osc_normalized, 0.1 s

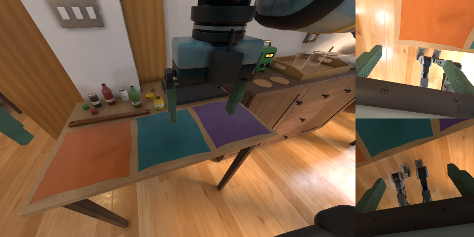R 417 -105 220, 0 0 -100, 0 -100 0, 110. L 437 291 198, 0 0 -100, 0 -100 0, 110. Base. Head -12 43. Camera 247 -20 368, 72 -14 -68, -20 -98 0

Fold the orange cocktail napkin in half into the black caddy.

[0.000, 0.000, 0.000, 0.000, 0.000, 0.000, -1.00, 0.000, 0.000, 0.000, 0.000, 0.000, 0.000, -1.00, 0.097, 0.072, 0.023, 0.000, 0.000]
